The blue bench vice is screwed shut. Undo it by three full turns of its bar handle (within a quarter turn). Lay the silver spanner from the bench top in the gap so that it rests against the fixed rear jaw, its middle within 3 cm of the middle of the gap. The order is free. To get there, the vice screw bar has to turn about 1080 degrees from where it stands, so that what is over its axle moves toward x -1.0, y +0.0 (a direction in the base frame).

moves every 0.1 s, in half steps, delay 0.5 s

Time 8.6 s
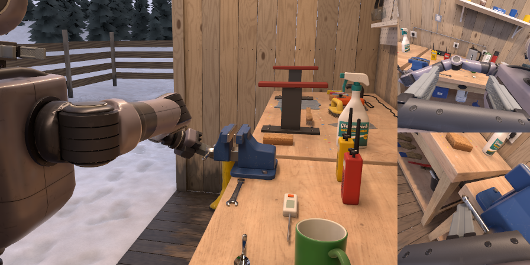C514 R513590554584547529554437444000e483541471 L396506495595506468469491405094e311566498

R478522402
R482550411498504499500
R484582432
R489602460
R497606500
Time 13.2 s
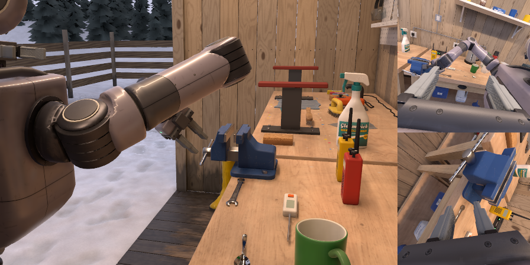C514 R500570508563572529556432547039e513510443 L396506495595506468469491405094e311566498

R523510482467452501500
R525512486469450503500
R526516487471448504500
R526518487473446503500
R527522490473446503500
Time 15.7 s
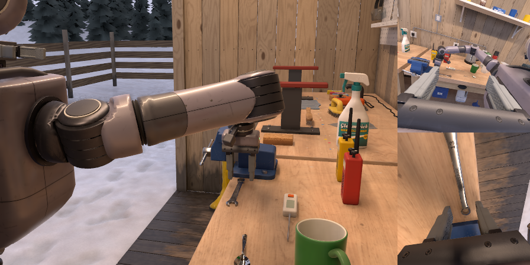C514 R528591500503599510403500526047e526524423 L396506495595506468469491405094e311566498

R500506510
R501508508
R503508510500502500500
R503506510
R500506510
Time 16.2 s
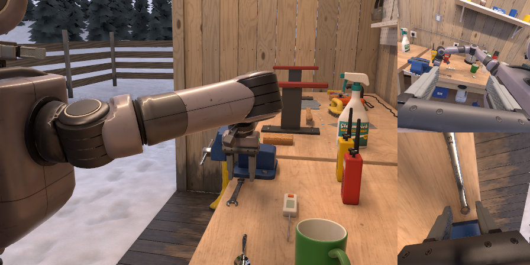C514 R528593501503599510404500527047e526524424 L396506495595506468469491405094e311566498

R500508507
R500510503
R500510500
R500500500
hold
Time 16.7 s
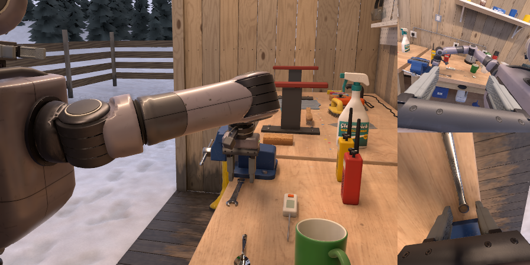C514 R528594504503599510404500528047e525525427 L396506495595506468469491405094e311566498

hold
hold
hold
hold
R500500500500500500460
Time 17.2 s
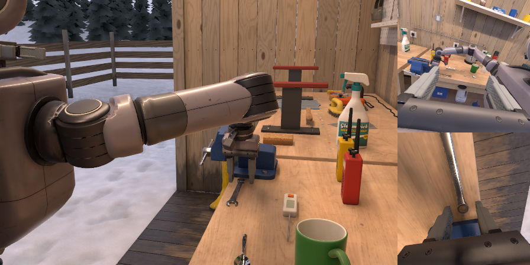C514 R528596504503599510404500528047e525526428 L396506495595506468469491405094e311566498

R500500500500500500460
R500500500500500500460
R500500500500500500467
hold
hold
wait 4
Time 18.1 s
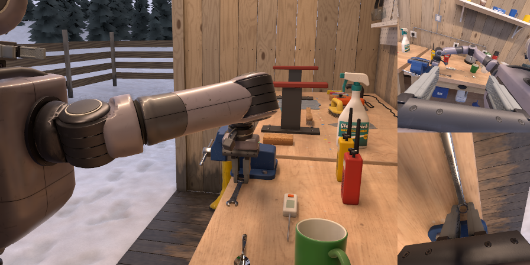C514 R528595504503599510404500528018e525526428 L396506495595506468469491405094e311566498

R499478494500502500500
R498454489502508501500
R496434485504524508500
R493426485507542515500
R494426488510552517500
R492430490512554518500
R495436494515554518500
R496440499516554516500
R496446502517554514500e503490471
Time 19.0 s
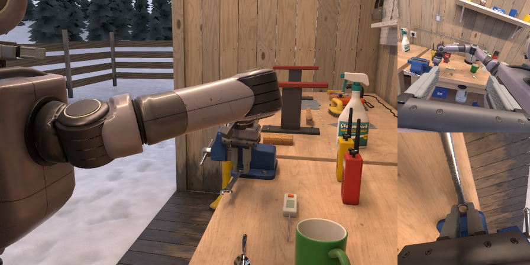C514 R528585502500599512408496540018e526523424 L396506495595506468469491405094e311566498

R497452505518554513500
R497458505519554511500
R497462505519554508500
R497468505520554507500
R498472506522554503500
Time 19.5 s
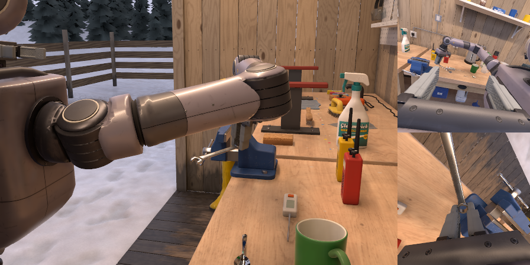C514 R526567500495596526440476577018e528521415 L396506495595506468469491405094e311566498

R499478509522554500500
R498484510522554500500
R498490513523554499500
R500492514522554496500e496486512
R499496516521554495500e494478523
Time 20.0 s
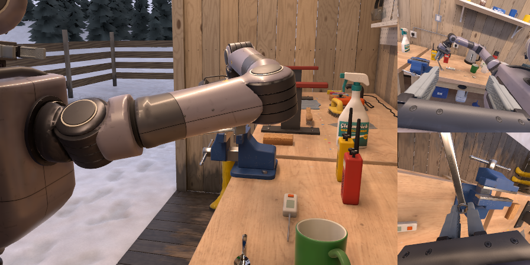C514 R526557501505590544486457589018e529521407 L396506495595506468469491405094e311566498

R499498516520554492500
R499500516520554489500
R499502516518554488500
R498502513518554485500
R498504510514554483500
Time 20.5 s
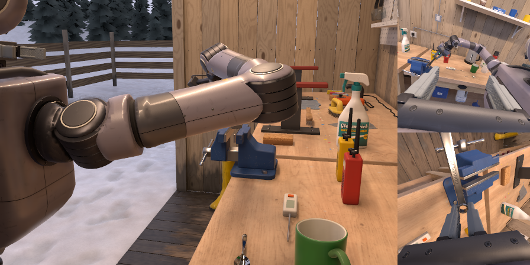C514 R525554505531580552527440575018e529520407 L396506495595507468469491405094e311566498

R496506509513554482500
R494506508513554482500e455482588
R494506505511554481500
R495506504509554480500
R493508503505554479500
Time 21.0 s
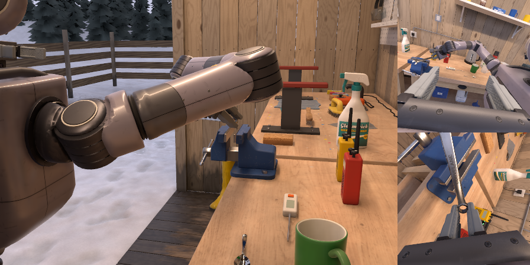C514 R525554509564566540550425544018e525514421 L396506495595507468469491405094e311566498

R492508504503554478500
R492508504502550480500e433518575
R495506504501546481500e427508566
R495502504501536484500e433502551
R493502503502526490500e448502537
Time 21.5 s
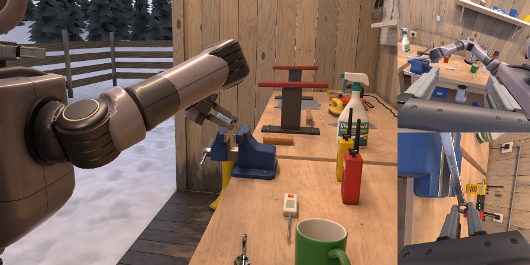C514 R524556510586550506549414511018e513511444 L396506495595506468469491405094e311566498

R497500500501514496500
R500500500501504498500
hold
hold
R496514492
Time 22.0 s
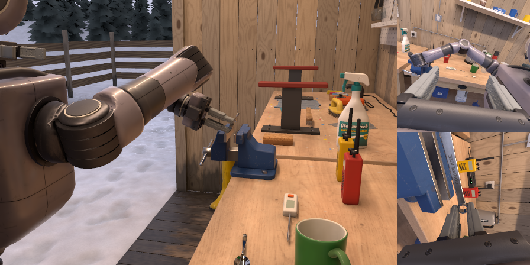C514 R522558511589536471536407493018e495515462 L396506495595506468469491405094e311566498

R492530487500502500500
R492542490e494514508
R497546498e493520510
R500544500502500501500
R503542500503500507500
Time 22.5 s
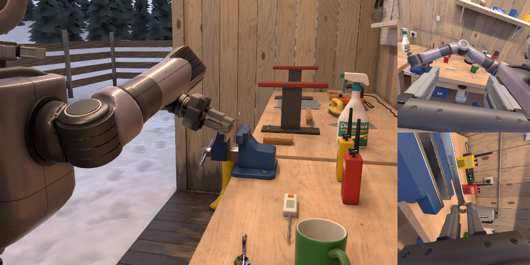C514 R522559511588534466533406491018e491515465 L396506495595506468469491405094e311566498

R503540500503500510500
R504538498504500512500
R510532497504500515500
R513524495506500516500
R512520496505500513500
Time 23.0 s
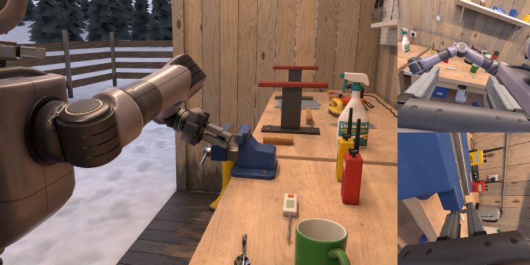C514 R520570510587535465534406490018e491520466 L396506495595506468469491405094e311566498

R511514498503498510500
R507508497
hold
R500502500
hold
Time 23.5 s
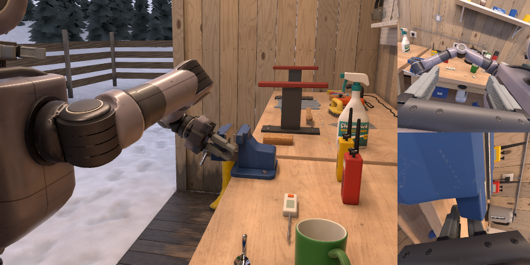C514 R523579509582547467545412487018e495523464 L396506495595506468469491405094e311566498

R500502500499502502517
hold
hold
hold
hold
hold
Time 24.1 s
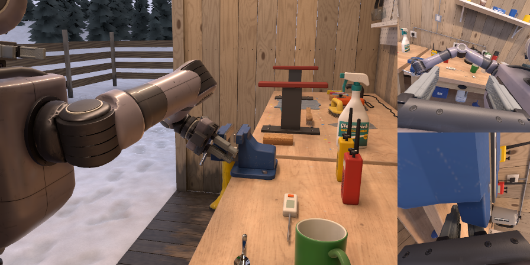C514 R524580509581550468548413486018e497523463 L396506495595506468469491405094e311566498

R497496500500500500540
R484486499500500500540
R469472495502500504529
R470446494504500515500
R481426492508500527500
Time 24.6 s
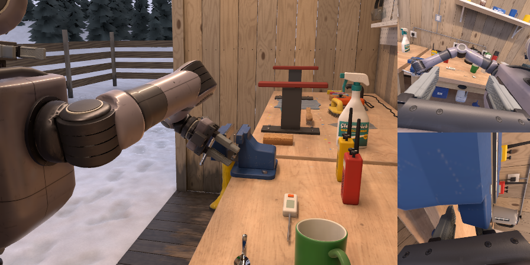C514 R524580509580550467548414486035e497523463 L396506495595506468469491405094e311566498

R492418490510500534500
R501422491509500536500
R509430494509502533500
R512442496508502530500
R511458498507500525500
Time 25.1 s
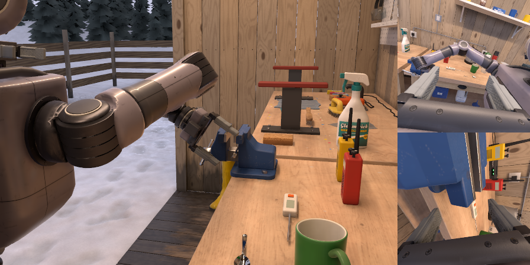C514 R519574508578554468552416485094e498518461 L396506495595506468469491405094e311566498

R508472499505500518500
R504486498
hold
R500500500
hold
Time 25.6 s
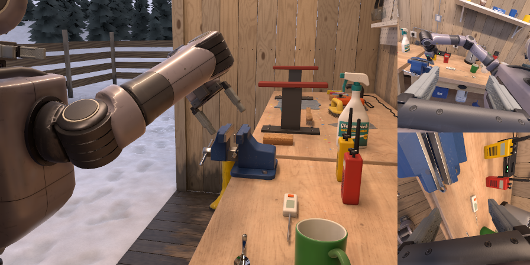C514 R520553506555579475577439478094e505507450 L396506495595506468469491405094e311566498

hold
hold
hold
hold
hold
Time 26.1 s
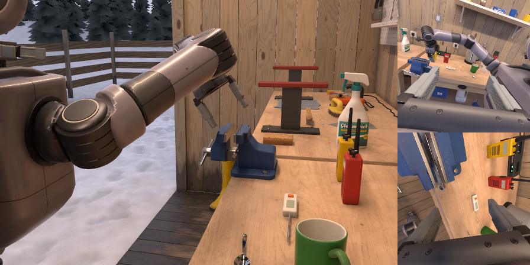C514 R520550506551583476580444478094e507506448 L396506495595506468469491405094e311566498

hold
hold
hold
hold
hold
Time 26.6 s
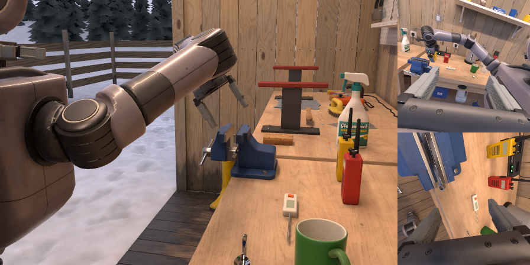C514 R520550506551582476580444478094e507506448 L396506495595506468469491405094e311566498

done
